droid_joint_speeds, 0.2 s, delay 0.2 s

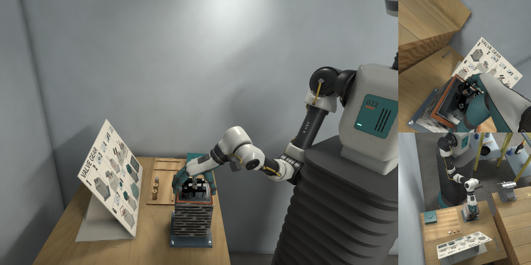R joints 11 0 112 -21 -87 26, 468 -296 173, 5 -6 -100, 84 -53 7, 96, tips 15 -17 120, 21 109 122, 4 109 123, -12 109 121, -28 103 103. Torso joints 401. Base. Camera 871 209 698, -56 -71 -43, -80 59 8

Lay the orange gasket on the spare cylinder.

[0.02, 0.03, -0.01, 0.03, 0.00, 0.01, 0.00, 0.000, 0.000, 0.000, 0.000, 0.000, 0.000, 0.000, 0.000, 0.000, 0.000, 0.000, 0.000, 0.000, 0.000, 0.000, 0.000, 0.000, 0.000, 0.00]
